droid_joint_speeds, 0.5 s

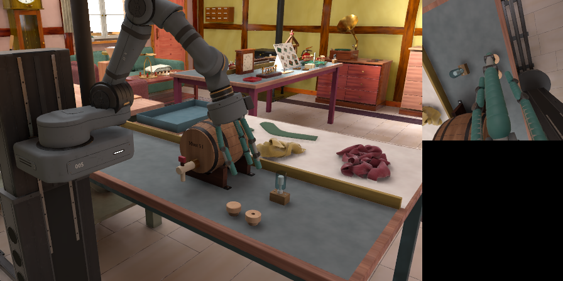R joints -83 64 20 115 -8 27 -11, 488 290 984, 35 11 -93, 40 -91 4, 66. Torso joints 767. Base. Camera 1002 -514 1382, -59 74 -32, 78 62 0

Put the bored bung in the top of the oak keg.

[0.02, -0.01, 0.01, -0.02, 0.01, 0.02, -0.02, 0.48, 0.000, 0.017, 0.000, 0.000]
